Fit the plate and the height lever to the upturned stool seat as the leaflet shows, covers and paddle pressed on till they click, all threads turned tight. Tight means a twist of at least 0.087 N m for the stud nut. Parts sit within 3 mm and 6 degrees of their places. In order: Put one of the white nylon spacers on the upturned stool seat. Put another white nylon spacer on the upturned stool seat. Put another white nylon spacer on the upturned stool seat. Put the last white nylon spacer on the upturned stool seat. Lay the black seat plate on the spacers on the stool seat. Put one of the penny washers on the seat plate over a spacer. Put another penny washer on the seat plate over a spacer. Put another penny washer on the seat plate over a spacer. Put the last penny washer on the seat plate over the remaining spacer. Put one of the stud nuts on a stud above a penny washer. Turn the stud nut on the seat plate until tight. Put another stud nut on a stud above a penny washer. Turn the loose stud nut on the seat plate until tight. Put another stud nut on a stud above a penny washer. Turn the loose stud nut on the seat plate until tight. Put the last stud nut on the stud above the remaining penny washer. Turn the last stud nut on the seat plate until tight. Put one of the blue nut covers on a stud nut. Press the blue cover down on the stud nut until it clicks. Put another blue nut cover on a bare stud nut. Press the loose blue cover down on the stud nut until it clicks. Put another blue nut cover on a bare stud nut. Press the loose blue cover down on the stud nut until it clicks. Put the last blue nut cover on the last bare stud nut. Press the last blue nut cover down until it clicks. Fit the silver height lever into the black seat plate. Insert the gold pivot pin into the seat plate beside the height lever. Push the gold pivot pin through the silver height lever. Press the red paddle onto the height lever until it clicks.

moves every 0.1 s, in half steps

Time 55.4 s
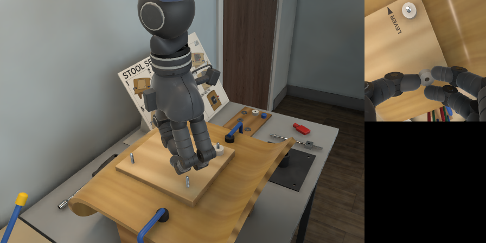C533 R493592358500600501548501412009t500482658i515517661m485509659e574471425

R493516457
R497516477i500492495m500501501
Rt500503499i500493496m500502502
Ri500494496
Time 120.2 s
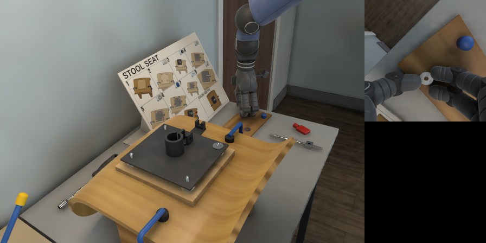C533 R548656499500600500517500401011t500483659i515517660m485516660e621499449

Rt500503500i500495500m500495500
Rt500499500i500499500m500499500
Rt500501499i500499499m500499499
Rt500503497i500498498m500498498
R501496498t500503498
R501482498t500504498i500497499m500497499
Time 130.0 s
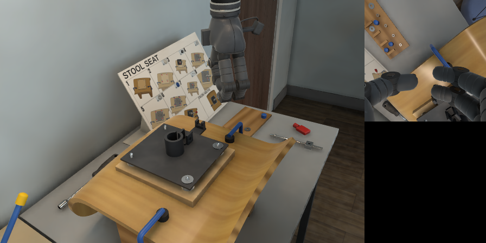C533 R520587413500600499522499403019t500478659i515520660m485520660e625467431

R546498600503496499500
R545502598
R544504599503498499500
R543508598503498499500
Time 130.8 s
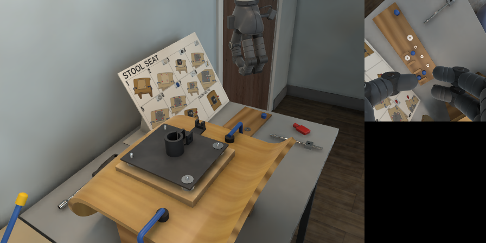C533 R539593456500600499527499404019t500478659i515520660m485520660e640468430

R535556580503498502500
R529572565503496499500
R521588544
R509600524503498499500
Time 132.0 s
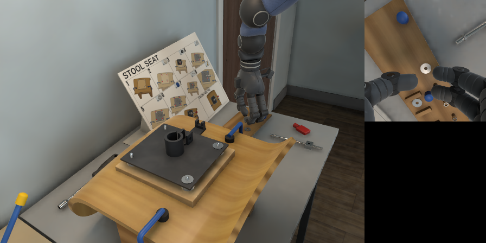C533 R546644472500600500532500405019t500478659i515520660m485520660e630489444

hold
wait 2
R499498497
hold
R498498496
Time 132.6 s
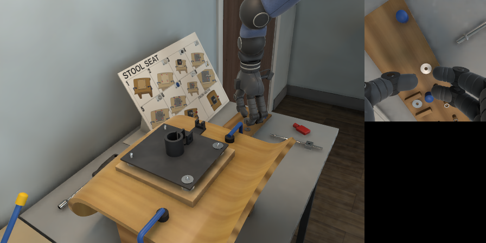C533 R546645472500600500532500405019t500478659i515520660m485520660e629489445

hold
hold
hold
R501514498500498500500
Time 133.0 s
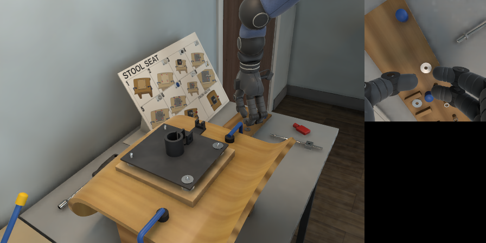C533 R545645472500600500532500405019t500478659i515520660m485520660e629489445

R503530499500494500500
R503538499500492500500
R503536499500494500500
R502528497
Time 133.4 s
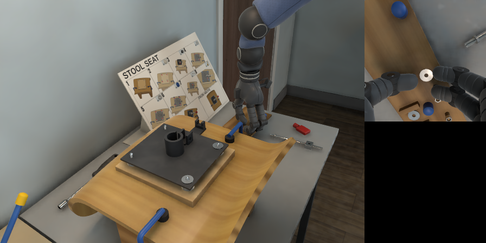C533 R546653472500600500536500407019t500478659i515520660m485520660e626493447

R502518497
R501508498
hold
Rt500501500
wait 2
Rt500505500i500495500m500495500
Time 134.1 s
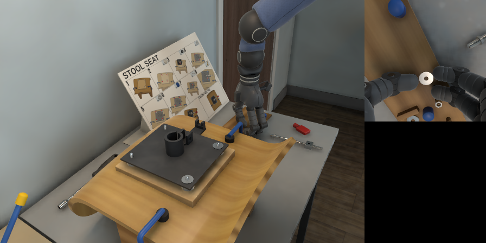C533 R546655472500600500536500407019t500479659i515520660m485520660e625494447

hold
Rt500504500i500495500m500495500
Rt500503500i500495500m500495500
Rt500503500i500495500m500495500
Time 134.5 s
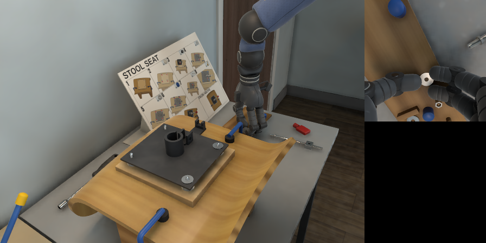C533 R546655472500600500536500407009t500483658i515515660m485515660e625494447

Rt500499500i500499500m500499500
Rt500501498i500499498
Rt500503497i500498498m500498498
R499492497t500503498
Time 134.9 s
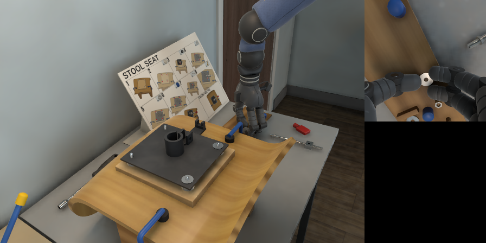C533 R546655472500600500536500407009t500483658i515514660m485514660e625494447

R498476496i500497499m500497499
R489460491
R476446486
R459438479e492494498
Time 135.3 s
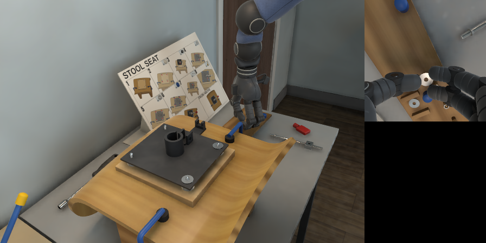C533 R542647470500600500536500407008t500483658i515514660m485514660e626491446

R443432472e484498500
R434428467
R429424464
R429422464
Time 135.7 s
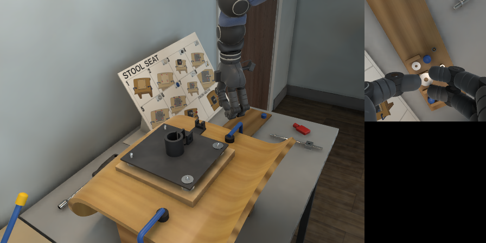C533 R528631463500600500536500407008t500483658i515514660m485514660e623488444

R427420463
R430422462
R430422462
R430424462
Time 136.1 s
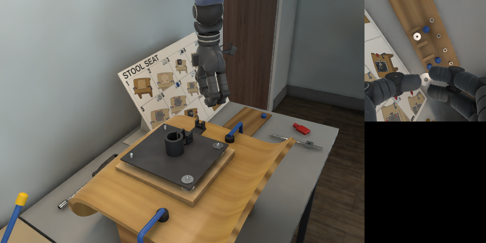C533 R512615455500600500536500407008t500483658i515514660m485514660e615486443

R429426459
R430428453
R430430448
R433434441
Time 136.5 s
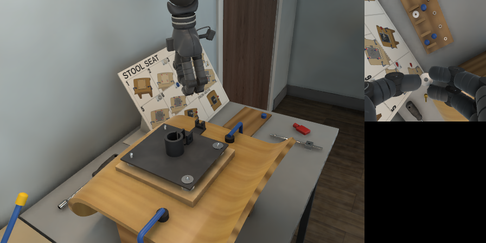C533 R497600445500600500536500407008t500483658i515514660m485514660e604484441

R434440434
R436448426
R439456417
R445466411
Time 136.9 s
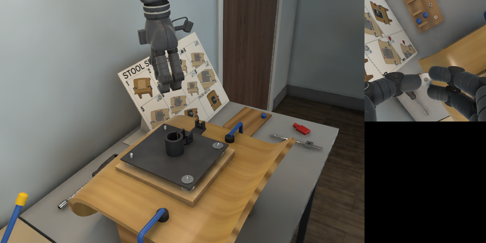C533 R482590429500600500536500407008t500483658i515514660m485514660e592482438

R451476405
R458488400e442484473
R466498398e447448449
R471506394e448444442
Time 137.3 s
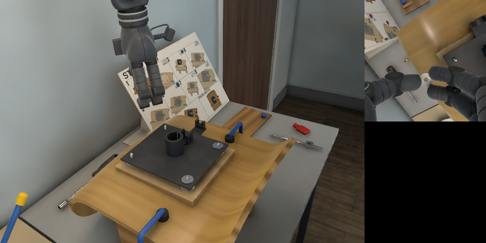C533 R473588408501600501536500407008t500483658i515514660m485514660e579475430

R477510392499498502500e448474461
R477514395e447500476
R477516399
R480516403
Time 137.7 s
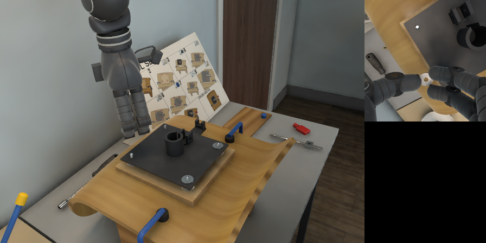C533 R467592385501600501537501407008t500483658i515514660m485514660e567470422

R482512416
R487514435
R493518457
R499518478
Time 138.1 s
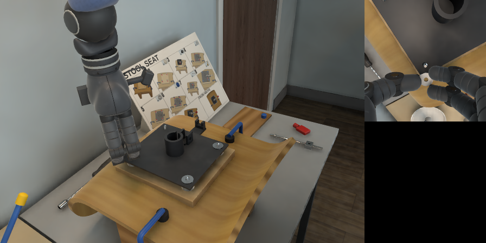C533 R464596373500600501537501407008t500483658i515514660m485514660e558470417

R502508492
hold
hold
hold
hold
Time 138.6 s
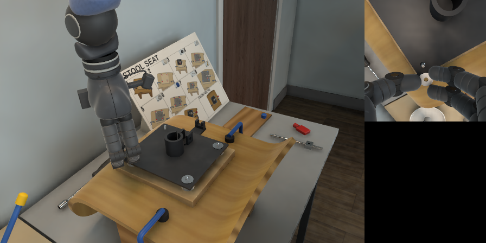C533 R464597372500600500537500407008t500483658i515514660m485514660e558471417

R503496499
R504496500
hold
R505496499
hold
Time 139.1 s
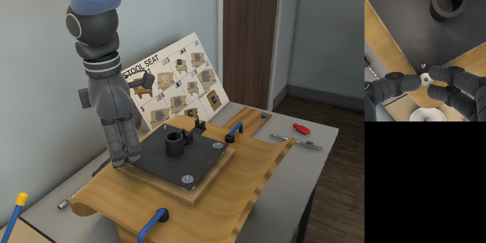C533 R465597372500600500537500407008t500483658i515514660m485514660e558471418

hold
R510498506
R519500511
R521502512
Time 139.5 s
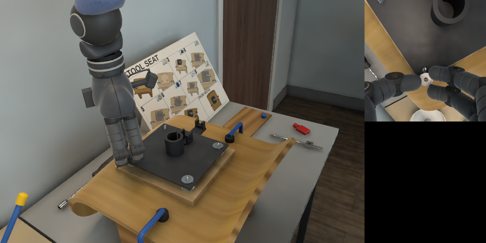C533 R466597374500600500537500407008t500483658i515514660m485514660e560472419

R516502509
R509502505
R504502500
hold
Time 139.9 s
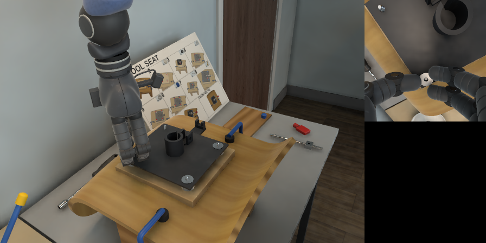C533 R468599375500600500537500407008t500483658i515514660m485514660e561473421

R502502497
R503504499
R503506499
R503504499
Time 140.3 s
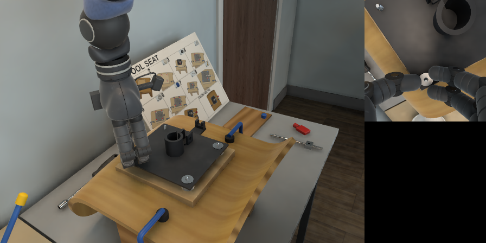C533 R468600375500600500537500407008t500483658i515514660m485514660e561474421

R504502498
R504500498
hold
R501498498
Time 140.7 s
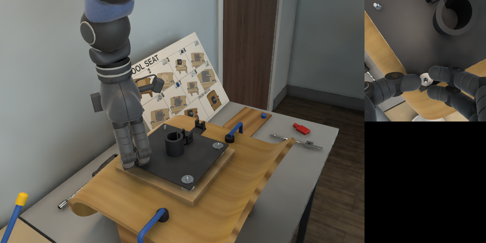C533 R468601375500600500537500407008t500483658i515514660m485514660e561474421

hold
hold
hold
Rt500501500i500498499m500498499
R503496499t500499500i500499500m500499500
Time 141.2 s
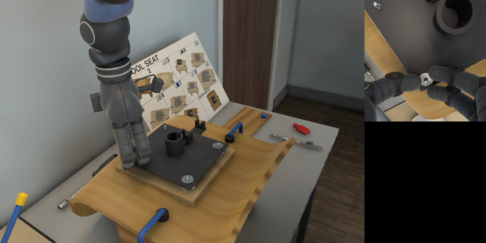C533 R468601375500600500537500407008t500483658i515514660m485514660e560474421

Rt500498500i500502500m500502500
Rt500497500i500504500m500504500
Rt500496500i500505500m500505500
Rt500494500i500507500m500507500
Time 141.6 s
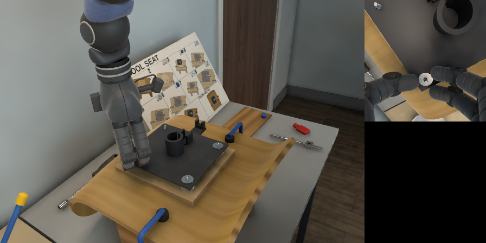C533 R468601375500600500537500407016t500479658i515517660m485518660e561474421

Rt500496500
Rt500498500
hold
hold
R503486499
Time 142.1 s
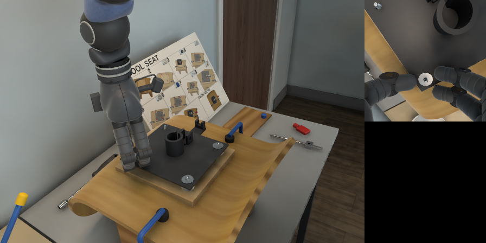C533 R468601375500600500537500407023t500476658i515522660m485522660e561474421

R504470505t500501500
R506460522500498500500
R509462544500492500500
R510468570500488500500
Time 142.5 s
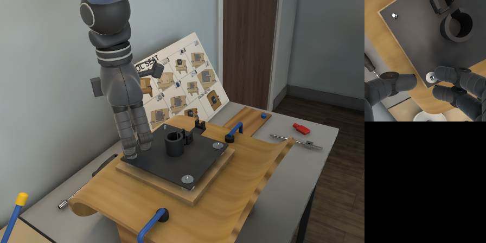C533 R469594380500600500539500408023t500477658i515522660m485522660e566472422

R513474593500484500500
R515478603500482500500
R515478606503482499500e536492509
R517478607503482499500e532488505
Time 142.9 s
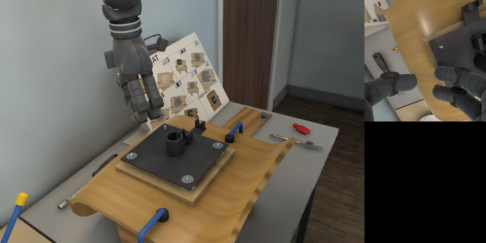C533 R471590399500600499549499413023t500477658i515522660m485522660e576471426

R521482604503482499500e531492506
R530494605502482501500e532498512
R539506601502482501500
R549518595503482499500
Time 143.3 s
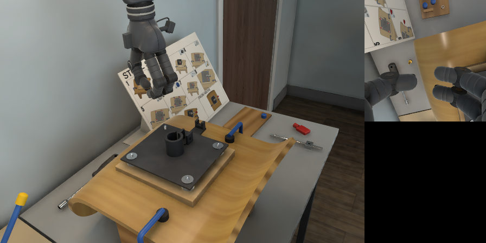C533 R477589425500600499562499422023t500477658i515522660m485522660e585470429

R558532588503482499500
R564540578502484501500
R570550568502484501500
R575556559503482499500
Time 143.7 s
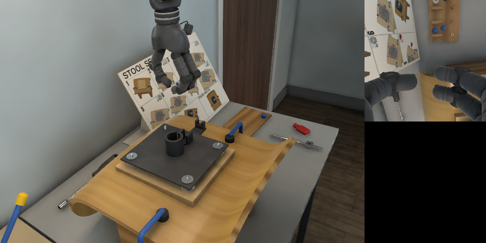C533 R490598443499600499572500430023t500477658i515522660m485522660e596472433

R575562550503482499500
R574564545502482501500
R575568538500482500500
R579568536500482500500
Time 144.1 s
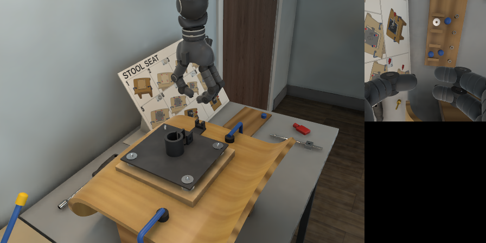C533 R506613453500600500581500441023t500477658i515522660m485522660e605475436

R579570536502482501500
R577568535502482501500
R575568534501482498500
R570564531501484498500
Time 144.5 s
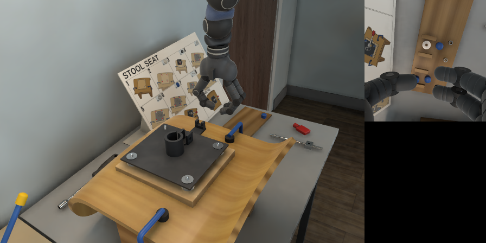C533 R522629460500600500588500452023t500477658i515522660m485522660e611477438

R560558528500486500500
R545548519500490500500
R526540510502494501500
R513528505
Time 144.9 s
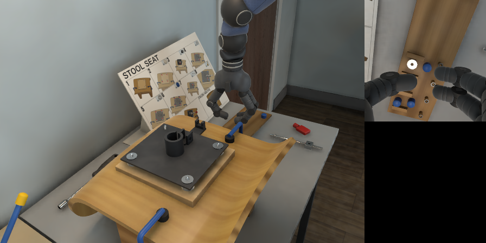C533 R532640465500600500591500459023t500477658i515522660m485522660e612480440

R506510501
R501500498
hold
hold
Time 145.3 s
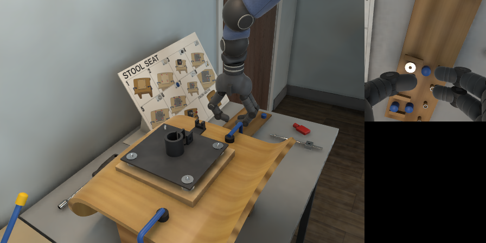C533 R532643465500600500592500460023t500477658i515522660m485522660e612481441

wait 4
R498496499
hold
hold
hold
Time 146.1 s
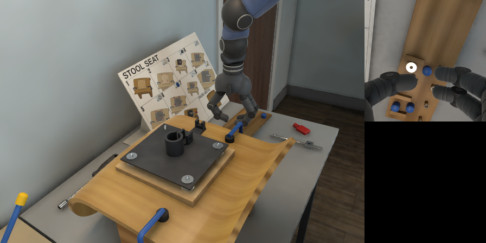C533 R532643466500600500592500460023t500477658i515522660m485522660e612481441

R505514499500496500500
R507530500500492500500
R507538500500492500500
R505536499500494500500
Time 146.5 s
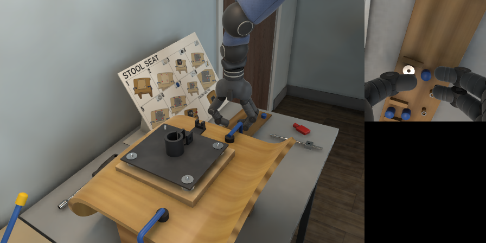C533 R533647466500600500593500463023t500477658i515522660m485522660e610484442

R504526498
R503518499
R503508499
hold
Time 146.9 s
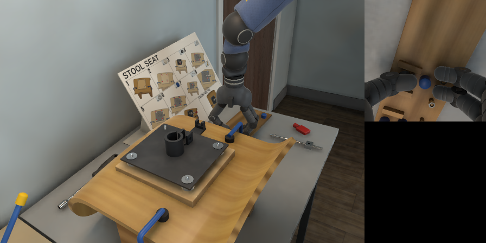C533 R533653466500600500594500465023t500477658i515522660m485522660e608487443

hold
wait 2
Rt500505500i500495500m500495500
hold
Ri500495500m500495500
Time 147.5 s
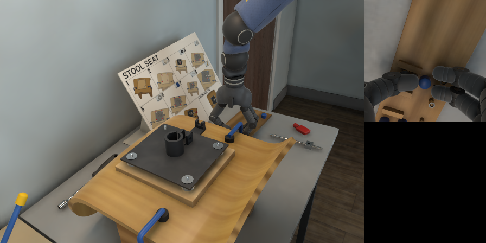C533 R533653466500600500594500465016t500480658i515519660m485519660e608487443

Rt500503500i500495500m500495500
Rt500503500i500495500m500495500
Rt500503500i500495500m500495500
Rt500498500i500495500m500500499
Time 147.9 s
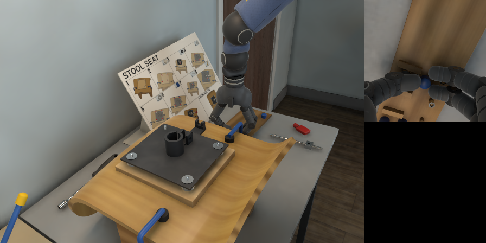C533 R533653466500600500594500465009t500482659i515513660m485516661e608486443

Ri500495500
Ri500495500
Rt500503499i500500499m500498500
Rt500505498i500500499m500496499
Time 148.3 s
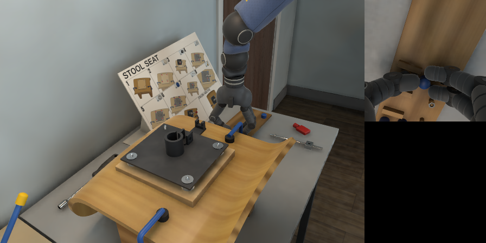C533 R533653466500600500594500465008t500481659i515508660m485515660e608487443

Rt500506498i500500499m500495499
Ri500499499m500495498
Rm500494498
R501492498m500494497
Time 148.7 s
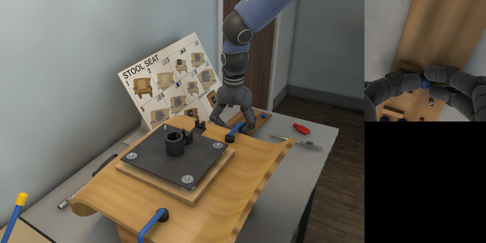C533 R533653466500600500594500465007t500483659i515508659m485516661e608487443

R501480498
R501470505m500493497
R501464519
R501470538
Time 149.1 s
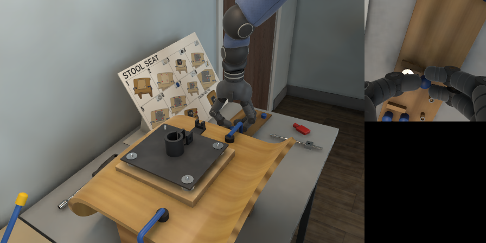C533 R533649467500600500594500465006t500483659i515508658m485516661e610484442

R501484554
R501504554
R501524538
R501530519
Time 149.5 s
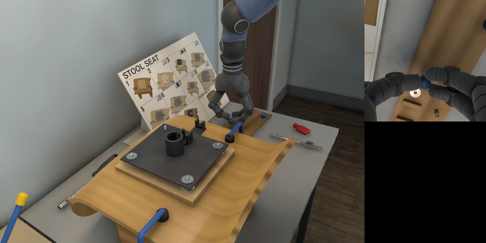C533 R533649478500600500594500465006t500483659i515508658m485516661e608485443

R501526505
R503514499
R502504497
hold
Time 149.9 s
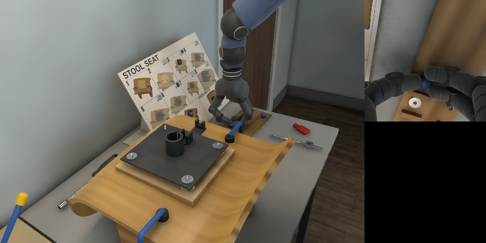C533 R533653479500600500594500465006t500483659i515508658m485516661e606488444

hold
Rt500503499m500495497
R501494498t500501500m500498499
R502482497t500499500i500501500m500501500
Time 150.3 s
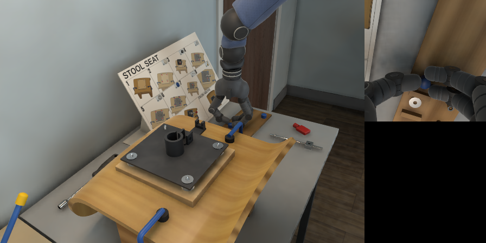C533 R533653479500600500594500465007t500483659i515508658m485516661e606488444

R505470496t500498500i500503500m500503500
R505472496t500496499i500504500m500504500
R504482493t500491500i500514501m500509500
R504490493498500499500t500484500i500521501m500516499
